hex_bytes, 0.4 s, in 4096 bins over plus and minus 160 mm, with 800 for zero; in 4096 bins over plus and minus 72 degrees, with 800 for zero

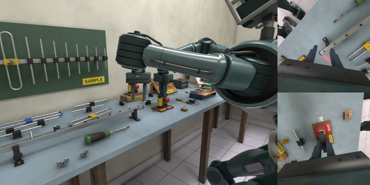R 137 233 902, 0 100 0, 65 0 -76, 16. L -5 205 737, -1 100 0, -98 -1 22, 43. Base. Camera 323, -1 24 97, 100 2 0

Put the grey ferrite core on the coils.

800802811800800800BF68008008008008008009C6800800800
